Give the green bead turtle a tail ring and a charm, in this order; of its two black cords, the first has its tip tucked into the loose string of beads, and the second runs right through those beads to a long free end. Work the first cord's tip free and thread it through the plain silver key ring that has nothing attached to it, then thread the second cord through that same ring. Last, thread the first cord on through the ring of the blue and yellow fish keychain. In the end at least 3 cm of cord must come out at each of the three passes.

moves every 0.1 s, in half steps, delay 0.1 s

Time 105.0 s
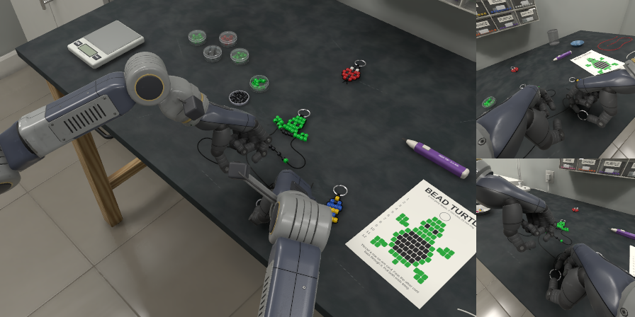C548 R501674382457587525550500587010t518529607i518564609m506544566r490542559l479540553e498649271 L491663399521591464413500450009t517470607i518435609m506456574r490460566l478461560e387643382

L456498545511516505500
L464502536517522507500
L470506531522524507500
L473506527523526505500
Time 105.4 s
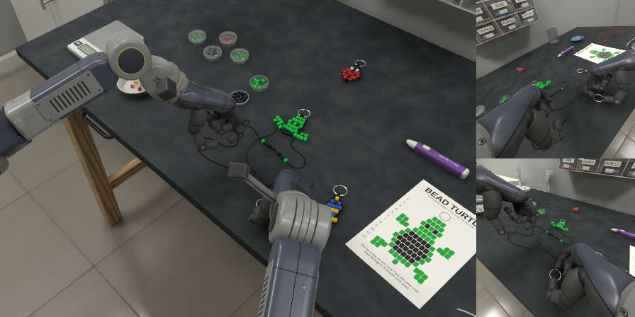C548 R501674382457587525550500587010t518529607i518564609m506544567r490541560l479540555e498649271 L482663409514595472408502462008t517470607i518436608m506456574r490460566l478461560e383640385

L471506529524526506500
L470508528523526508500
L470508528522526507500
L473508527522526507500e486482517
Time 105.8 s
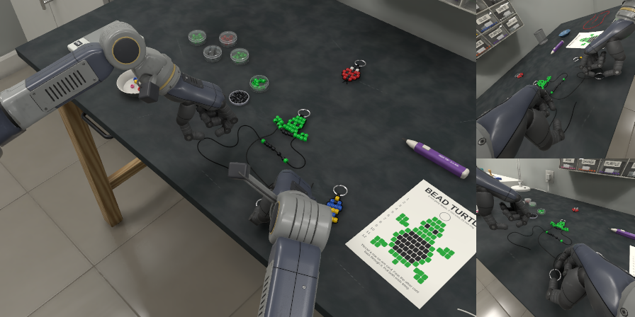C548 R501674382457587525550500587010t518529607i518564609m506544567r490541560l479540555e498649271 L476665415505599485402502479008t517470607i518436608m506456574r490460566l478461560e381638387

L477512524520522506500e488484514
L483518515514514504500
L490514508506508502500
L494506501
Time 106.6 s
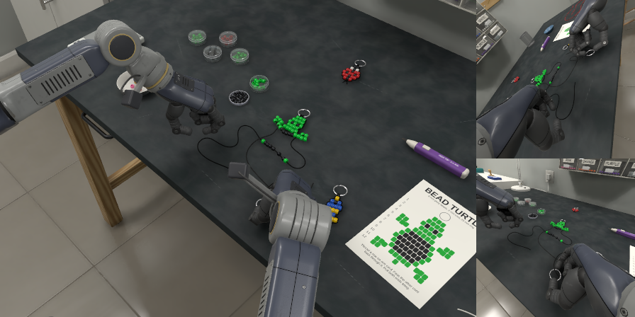C548 R501674382457587525550500587010t518529607i518564609m506544567r490541560l479540555e498649271 L470669422500600499400500496008t517470607i518436608m506456574r490460566l478461560e378635389

hold
hold
hold
L499516497
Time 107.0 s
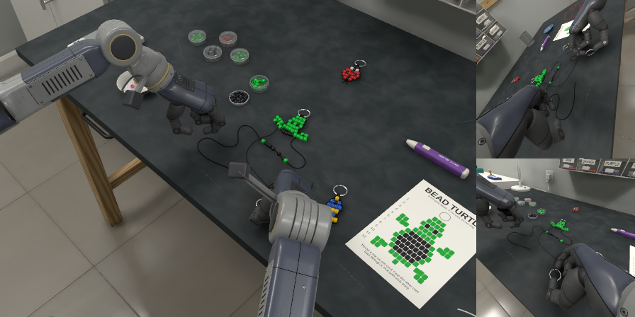C548 R501674382457587525550500587010t518529607i518564609m506544567r490541560l479540555e498649271 L471669422499600500400499497008t517470607i518436608m506456574r490460566l478461560e378635389

L499534497
L499534497
L498524499
L500518500
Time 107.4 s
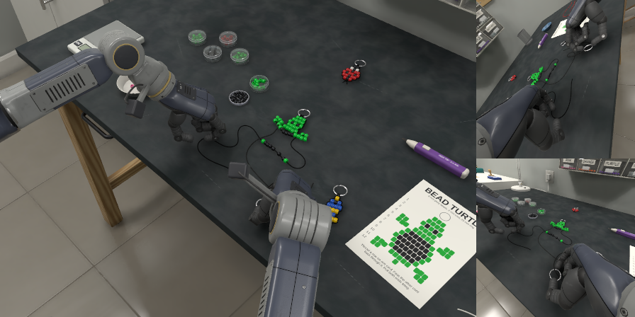C548 R501674382457587525550500587010t518529607i518564609m506544567r490541560l479540555e498649271 L471675421499600500400499497008t517470607i518436608m506456574r490460566l478461560e378637387

L499514497
L499508497
hold
Lt501498499i501502500m500500499r500500499l501500499
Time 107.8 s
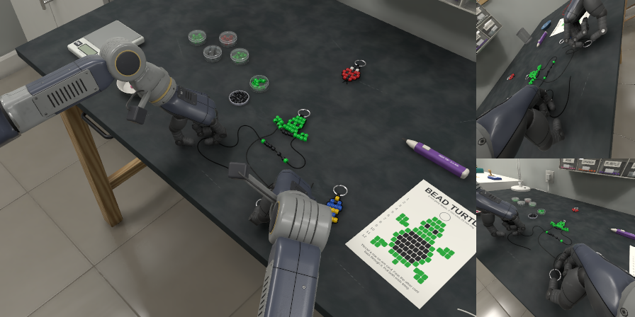C548 R501674382457587525550500587010t518529607i518564609m506544567r490541560l479540555e498649271 L471677422500600500400500496008t517470606i518436607m506456574r490460566l478461560e378638386

Lt501496498i501504499m500500497r500500497l501500497
hold
Lt500497499m500500497r500500497l501500497
Lt500498500i500502500m500500497r500500497l501500498
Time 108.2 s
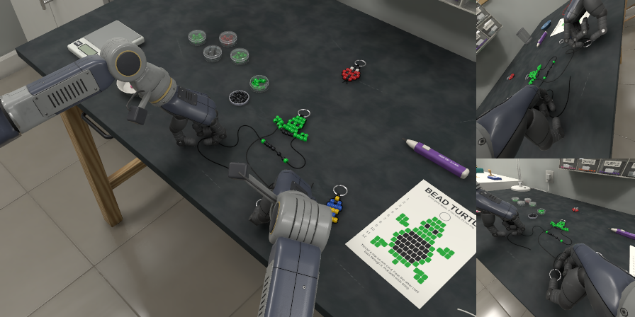C548 R501674382457587525550500587010t518529607i518564609m506544567r490541560l479540555e498649271 L471678422500600500400500496003t518466605i519440605m506456571r490460563l479461557e378638386

Lm500500497l500500498
Lt500498500i500502501m500500497r500500497l500500498
Li500502501m500500497l500500498
Lt500498500m500500497r500499497l500499498
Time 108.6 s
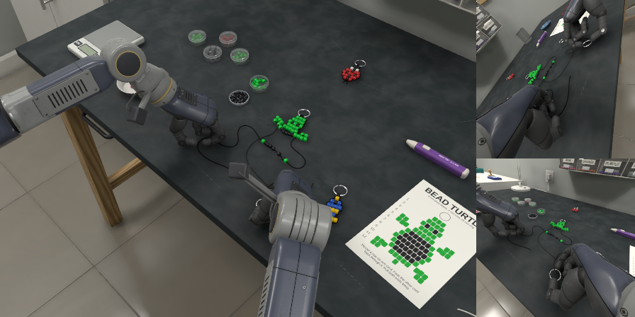C548 R501674382457587525550500587010t518529607i518564609m506544567r490541560l479540555e498649271 L471678422500600500400500496000t518464605i519442605m506456568r490460560l479461554e378638386

L498500499500500500500t500498500i500502501m500500497l500499498
Lm500500497r500499498
L498500499t500498499i500502500m500499498l500499499
Li500502500r499499499l500499499
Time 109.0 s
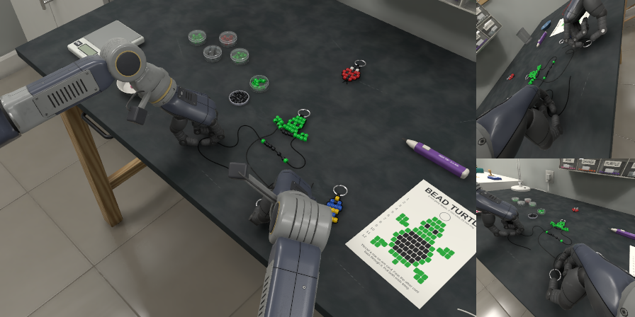C548 R501674382457587525550500587010t518529607i518564609m506544567r490541560l479540555e498649271 L471678422500600500400500496000t518462605i519444606m506456564r490459557l479460552e378638386

Lt500498500m500499499
Lr500499499l500499499
Lt500498500i500501500r500499499
Li500502501r500499499
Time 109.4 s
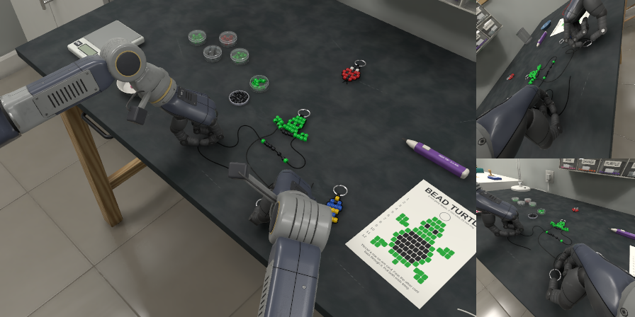C548 R501674382457587525550500587010t518529607i518564609m506544567r490541560l479540555e498649271 L471678422500600500400500496000t518460604i519446605m506455563r490458556l478458551e378638386

hold
Lt500498500
Li500502500
hold
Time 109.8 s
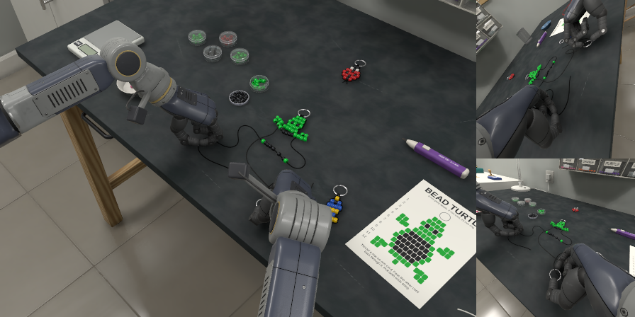C548 R501674382457587525550500587010t518529607i518564609m506544567r490541560l479540555e498649271 L471678422500600500400500496000t518459604i519447606m506455562r490457556l478458551e378638386

Lt500498500
hold
Lt500497499
Li500502499
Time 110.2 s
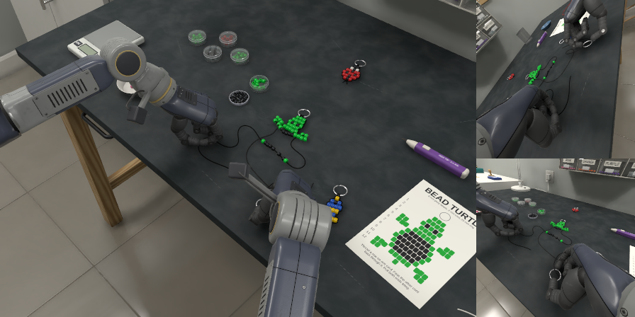C548 R501674382457587525550500587010t518529607i518564609m506544567r490541560l479540555e498649271 L471678422500600500400500496000t518459605i519447606m506455562r490457556l478458551e378638386

hold
hold
hold
hold
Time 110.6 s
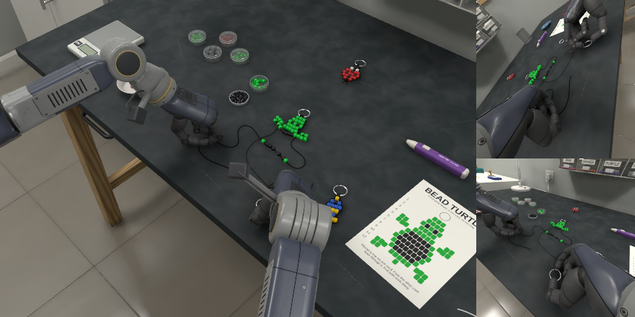C548 R501674382457587525550500587010t518529607i518564609m506544567r490541560l479540555e498649271 L471678422500600500400500496000t518458605i519447606m506455562r490457556l478458551e378638386

hold
hold
hold
hold
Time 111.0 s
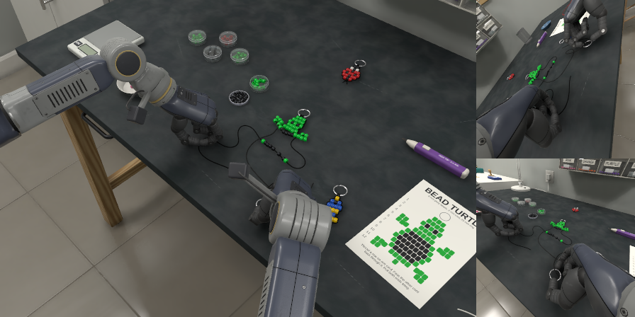C548 R501674382457587525550500587010t518529607i518564609m506544567r490541560l479540555e498649271 L471678422500600500400500496000t518458605i519447606m506455562r490457556l478458551e378638386

hold
hold
hold
hold
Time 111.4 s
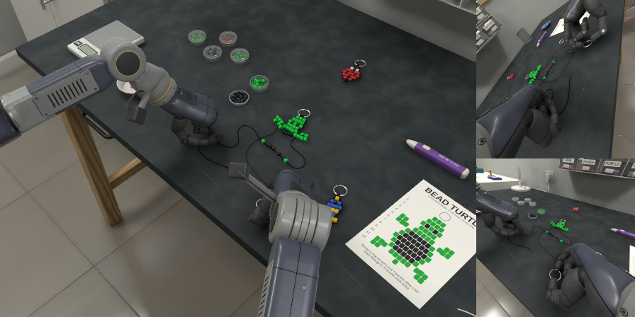C548 R501674382457587525550500587010t518529607i518564609m506544567r490541560l479540555e498649271 L471678422500600500400500496000t518458605i519447606m506455562r490457556l478458551e378638386

hold
hold
hold
hold
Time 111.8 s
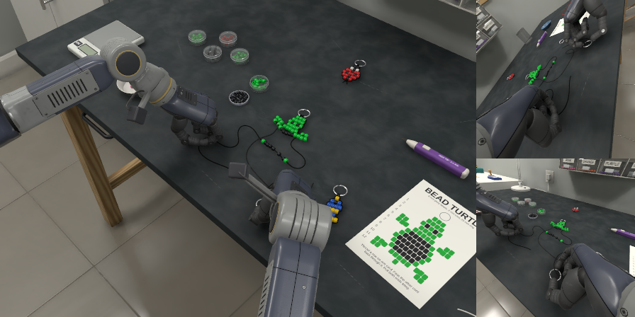C548 R501674382457587525550500587010t518529607i518564609m506544567r490541560l479540555e498649271 L471678422500600500400500496000t518458605i519447606m506455562r490457556l478458551e378638386

hold
hold
hold
hold
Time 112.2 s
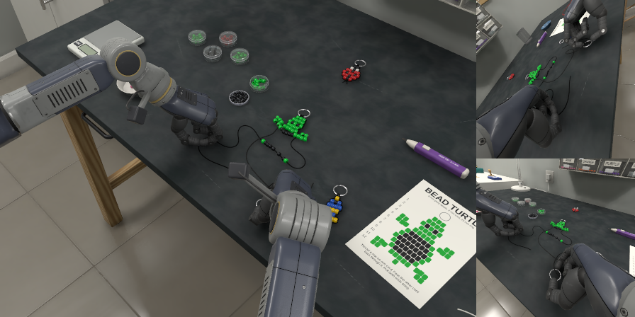C548 R501674382457587525550500587010t518529607i518564609m506544567r490541560l479540555e498649271 L471678422500600500400500496000t518458605i519447606m506455562r490457556l478458551e378638386

hold
hold
hold
hold
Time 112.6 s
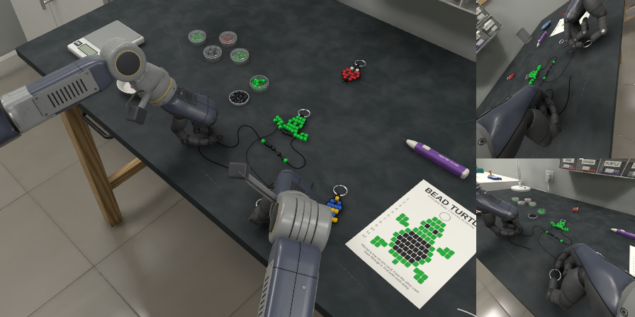C548 R501674382457587525550500587010t518529607i518564609m506544567r490541560l479540555e498649271 L471678422500600500400500496000t518458605i519447606m506455562r490457556l478458551e378638386

hold
hold
hold
hold
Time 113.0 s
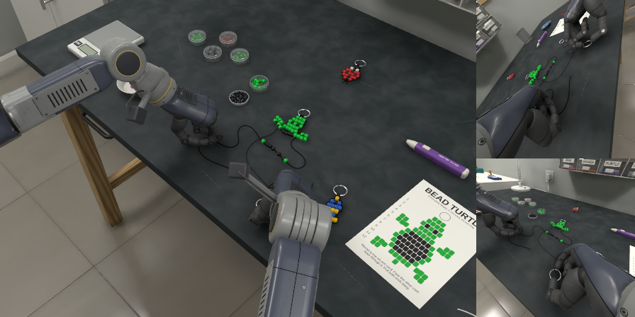C548 R501674382457587525550500587010t518529607i518564609m506544567r490541560l479540555e498649271 L471678422500600500400500496000t518458605i519447606m506455562r490457556l478458551e378638386

hold
hold
L499492497
L499484497
L500480500
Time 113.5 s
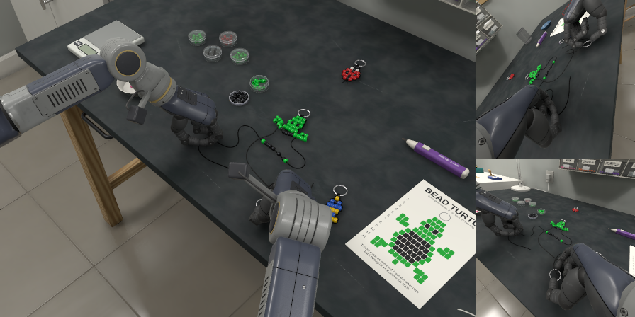C548 R501674382457587525550500587010t518529607i518564609m506544567r490541560l479540555e498649271 L471677422499600500400499496000t517458605i519447606m506455562r490457556l478458551e378638386

L499480497
L499486497
Lt501500500i500501500r500499500
Lm500500502r500500502l501501502
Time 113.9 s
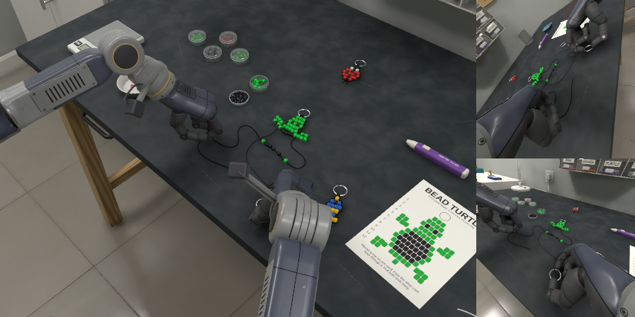C548 R501674382457587525550500587010t518529607i518564609m506544567r490541560l479540555e498649271 L471673422500600500400500496000t517458605i519447606m506455562r490457556l478458551e378637387

Li500501500m500501503r500501503
Lt500499500i500501500m500501504l501501503
Lm500501503r500501502
Lm500500502
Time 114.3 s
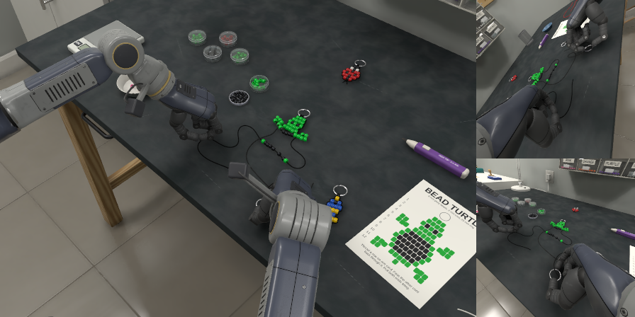C548 R501674382457587525550500587010t518529607i518564609m506544567r490541560l479540555e498649271 L471674422500600500400500496000t518459605i519446607m506456566r490458559l479459553e378637387

Lm500500502r500500501
hold
L499500497t500501500i500499500m500500502r500500502l500500501
L499502497t500506500i499495500m500501503r500502503l501502503
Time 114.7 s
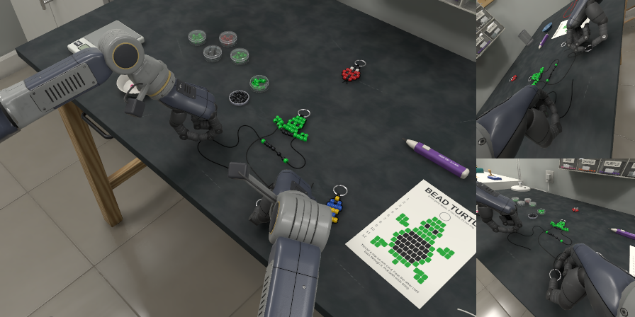C548 R501674382457587525550500587010t518529607i518564609m506544567r490541560l479540555e498649271 L471674422500600500400500496000t518459606i519446607m507456568r490458560l479459554e378637387

L498504499t500509501i499491501m500502504r500502504
L498504499t500509501m500501504r500502503l500500502
L499504497r500500502l500500502
L499504497r500500502
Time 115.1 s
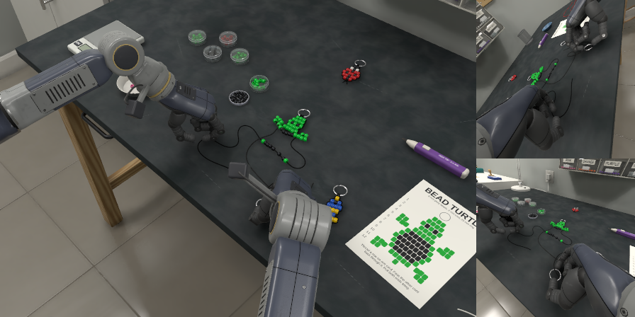C548 R501674382457587525550500587010t518529607i518564609m506544567r490541560l479540555e498649271 L471675422500600500400500496005t518468606i518438608m507458572r490461564l479461557e378637387

L498506499m500499502l500500502
L498508499r500499501
L499510497l500500501
L499510497
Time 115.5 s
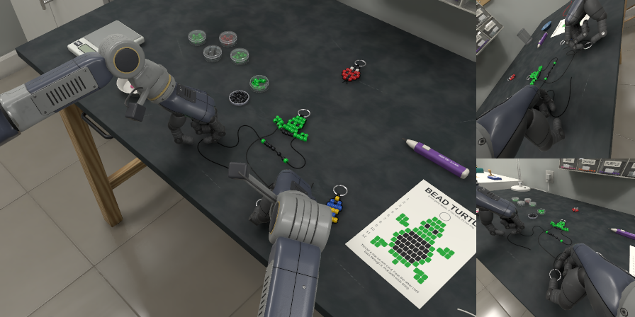C548 R501674382457587525550500587010t518529607i518564609m506544567r490541560l479540555e498649271 L470676422500600500400500496007t518469607i518437608m507457574r490460566l479461559e378638386

L498508499
hold
hold
Lt500495500i500504501
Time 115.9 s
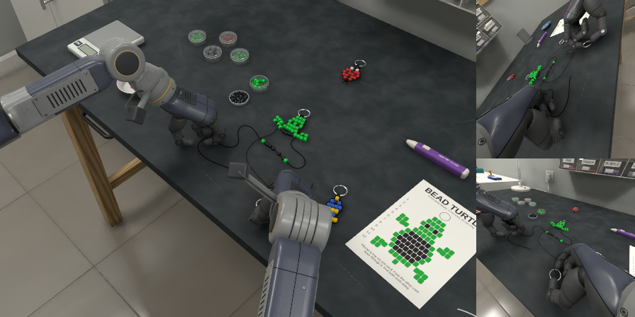C548 R501674382457587525550500587010t518529607i518564609m506544567r490541560l479540555e498649271 L471677422500600500400500496007t518469606i518437607m507457574r490460566l479461559e378638386

hold
Li500504501
Li501504501
Lt500499500i501504500
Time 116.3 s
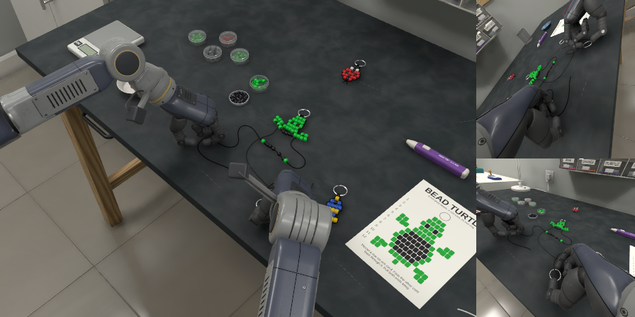C548 R501674382457587525550500587010t518529607i518564609m506544567r490541560l479540555e498649271 L471677422500600500400500496001t518465606i518441607m507457574r490460566l479461559e378638386

Lt500499500i501504500
Lt500498500i500504501
Lt500497500i500504501
Li500503501
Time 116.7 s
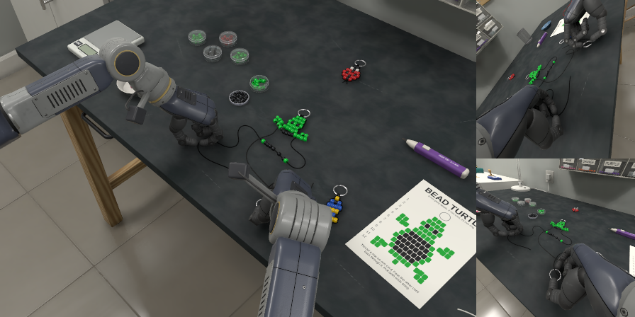C548 R501674382457587525550500587010t518529607i518564609m506544567r490541560l479540555e498649271 L471677422500600500400500496000t518463606i519447607m507457575r490460566l479461559e378638386

Lt500496500
Lt500496500
Lt500496500i501504500
Lt500496500
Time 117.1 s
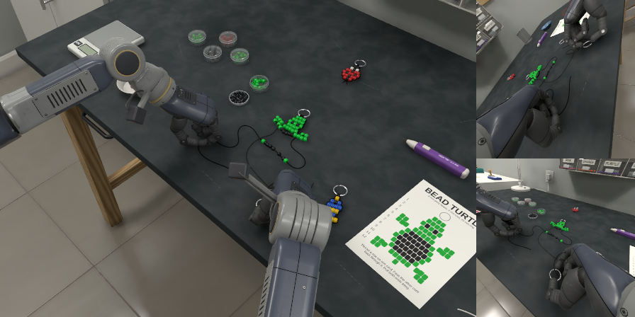C548 R501674382457587525550500587010t518529607i518564609m506544567r490541560l479540555e498649271 L471677422500600500400500496000t518460607i519448607m507457575r490460566l479461559e378638386

Lt500495500i500504499
Lt500498499i500501499
Lt500496497i500504497m500500498r500500498l500500499
Lt501494496i501506496m500500497r500500497l501500497
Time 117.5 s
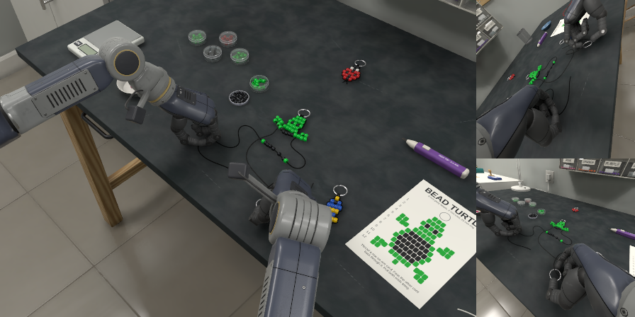C548 R501674382457587525550500587010t518529607i518564609m506544567r490541560l479540555e498649271 L470677422500600500400500496000t517459607i520449608m507457575r490460566l479461559e378638386

Lm500500497
Lm500500497r500500497
Lm500500497r500500497l500500497
Lm500500497
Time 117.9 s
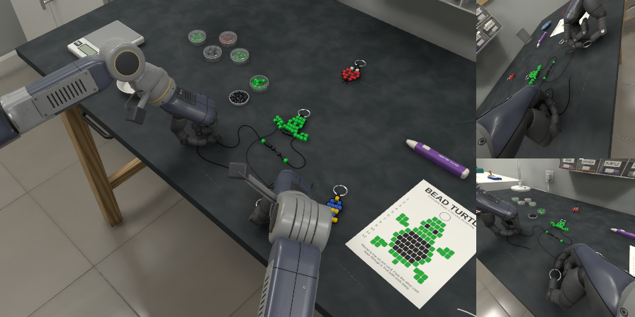C548 R501674382457587525550500587010t518529607i518564609m506544567r490541560l479540555e498649271 L471677422500600500400500496000t517459606i519449607m507457571r490460562l479461557e378638386

Lm500500497r500500497
Lm500500497r500500497l500499498
Lm500500497l500499498
Lm500500497r500499498l500499498
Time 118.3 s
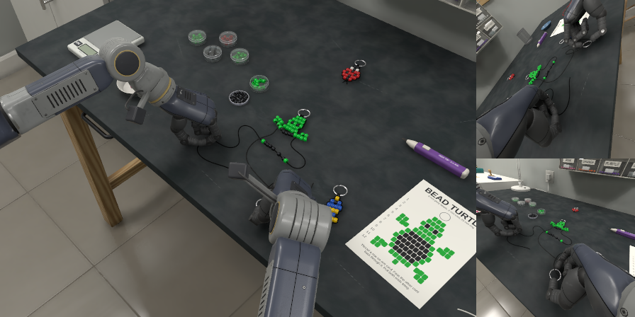C548 R501674382457587525550500587010t518529607i518564609m506544567r490541560l479540555e498649271 L471677422500600500400500496000t517459606i519449607m507457567r491460559l479461554e378638386

L498502499m500500497
L498496499m500499498r499499499l500499499
L498486499m500499498r499499499l500499499
L499480497
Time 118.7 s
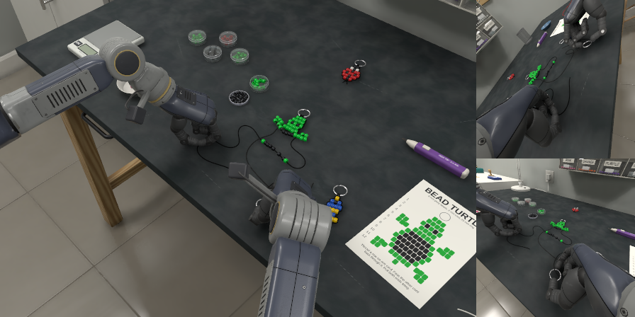C548 R501674382457587525550500587010t518529607i518564609m506544567r490541560l479540555e498649271 L470677422500600500400500496000t517459606i519449607m507456564r490459557l479459552e378638386

L499480497r500499499l500499499
L499486497r500499499
hold
hold
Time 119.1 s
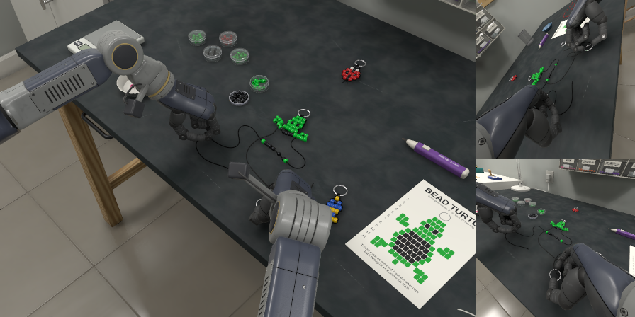C548 R501674382457587525550500587010t518529607i518564609m506544567r490541560l479540555e498649271 L470674421500600500400500496000t517459607i519449607m507455563r490458556l478458551e378637387

Lr500499500
hold
L501496498
L503476495
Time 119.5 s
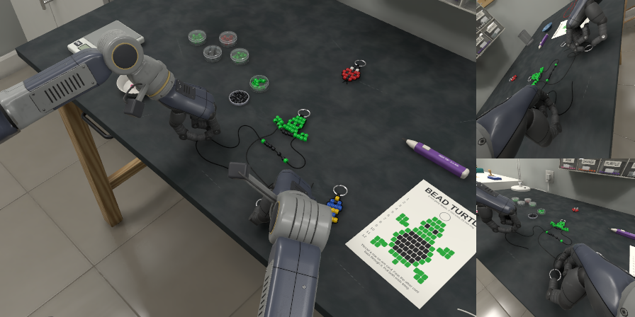C548 R501674382457587525550500587010t518529607i518564609m506544567r490541560l479540555e498649271 L470674421500600500400500496000t517459607i519449607m507455563r490457556l478458551e378637387

L507454490
L513444484e505478525
L516444482
L519442479
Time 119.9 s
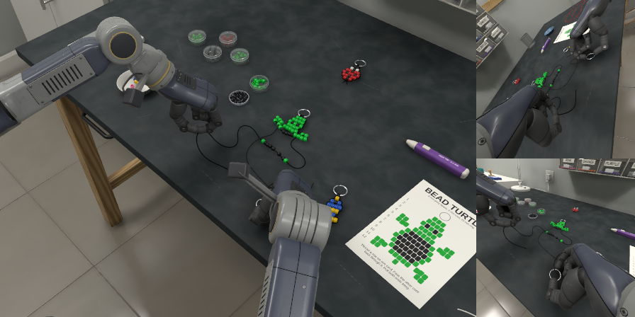C548 R501674382457587525550500587010t518529607i518564609m506544567r490541560l479540555e498649271 L472666420500600500400500496000t517459607i519449607m507455563r490457556l478458551e379635390

L522440474498498499500
L527444470496496499500
L530452469494494498500
L529462466492490497500
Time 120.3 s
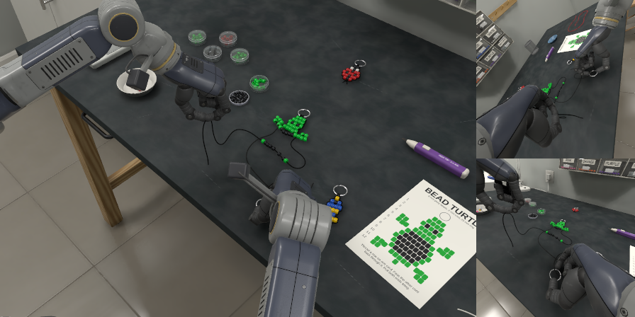C548 R501674382457587525550500587010t518529607i518564609m506544567r490541560l479540555e498649271 L477653415500600499400500495000t517459607i519449607m507455563r490457556l478458551e383631395

R503498495 L531472463488486497500
R507496490 L533484460484482495500e522500503
R509496487 L536490456483478493500
R512496486 L537494455480476494500
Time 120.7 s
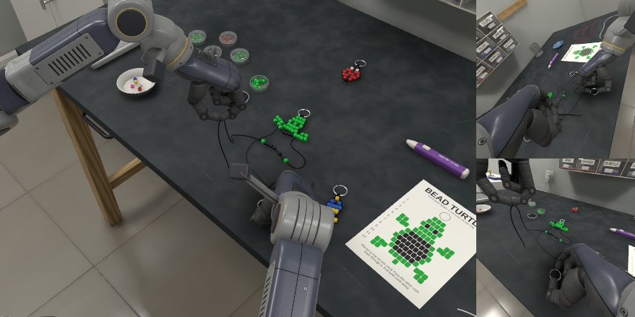C548 R502674381457587525550500587010t518529607i518564609m506544567r490541560l479540555e498649270 L485647407503599490401502484000t517459607i519449607m507455563r490457556l478458551e388629397

R513496484 L537498455478476493500
R514496483 L537500455478476493500
R514496483 L536500456480476494500
R513494484 L531500460483478493500
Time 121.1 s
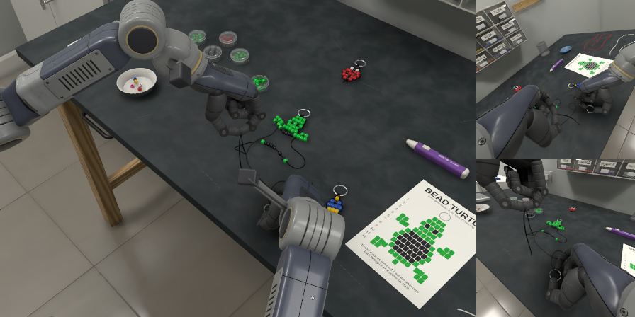C548 R505673378457587525550500587010t518529607i518564609m506544567r490541560l479540555e497650268 L493646396511596475406502466000t517459607i519449607m507455563r490457556l478458551e393633394

R513496484 L527500465484482495500
R508498491 L521500471486486496500
R502498497 L516500479491490496500
L509500487495492497500
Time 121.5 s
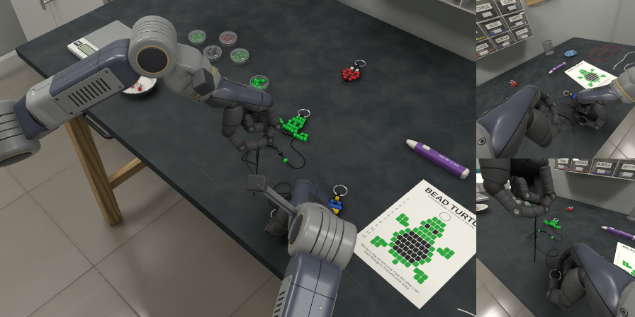C548 R507673375457587525550500587010t518529607i518564609m506544567r490541560l479540555e496650267 L500646388519592465412500452000t517459607i519449607m507455563r490457556l478458551e398637390

L503500492
L501498496498498499500e501496506
hold
L500498500500500500500
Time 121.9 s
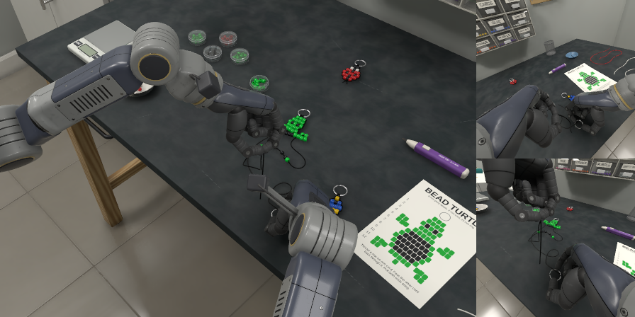C548 R507673375457587525550500587010t518529607i518564609m506544567r490541560l479540555e496650267 L502646387522591464414500449000t517459607i519449607m507455563r490457556l478458551e398637390

hold
hold
hold
hold
